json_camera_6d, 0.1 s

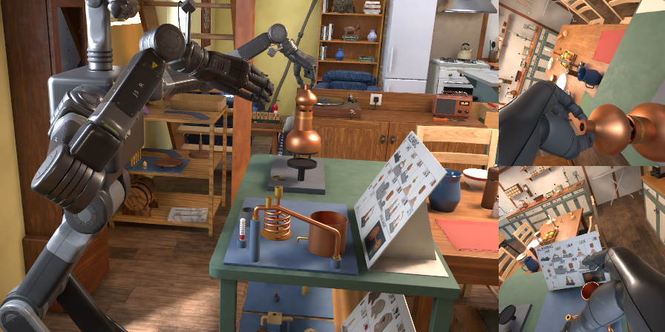R -13 -178 1125, 25 26 93, 95 14 -29, 96, tips 15 -12 123, 21 106 124, 4 106 125, -13 107 122, -28 104 102. L 217 -304 1934, 15 81 57, -90 -13 42, 7, tips 16 -31 124, 15 -61 125, 7 -45 63, -10 -43 56, -22 -42 51. Base. Camera 609, 3 -95 -30
{"right": {"position": [-0.013, -0.178, 1.125], "rotation": [0.205, -0.955, 0.213, 0.946, 0.137, -0.295], "gripper": 0.096, "thumb": [0.015, -0.012, 0.123], "index": [0.021, 0.106, 0.124], "middle": [0.004, 0.106, 0.125], "ring": [-0.013, 0.107, 0.122], "little": [-0.028, 0.104, 0.102]}, "left": {"position": [0.217, -0.304, 1.934], "rotation": [-0.418, 0.576, -0.702, -0.896, -0.133, 0.424], "gripper": 0.007, "thumb": [0.016, -0.031, 0.124], "index": [0.015, -0.061, 0.125], "middle": [0.007, -0.045, 0.063], "ring": [-0.010, -0.043, 0.056], "little": [-0.022, -0.042, 0.051]}, "base": [0.000, 0.000, 0.000]}

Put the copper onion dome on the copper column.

{"right": {"position": [-0.013, -0.178, 1.125], "rotation": [0.204, -0.956, 0.212, 0.946, 0.136, -0.295], "gripper": 0.096, "thumb": [0.015, -0.012, 0.123], "index": [0.021, 0.106, 0.124], "middle": [0.004, 0.106, 0.125], "ring": [-0.013, 0.107, 0.122], "little": [-0.028, 0.104, 0.102]}, "left": {"position": [0.217, -0.297, 1.936], "rotation": [-0.420, 0.583, -0.696, -0.895, -0.140, 0.422], "gripper": 0.000, "thumb": [0.017, -0.045, 0.120], "index": [0.017, -0.048, 0.121], "middle": [0.007, -0.045, 0.063], "ring": [-0.010, -0.043, 0.056], "little": [-0.021, -0.041, 0.051]}, "base": [0.000, 0.000, 0.000]}
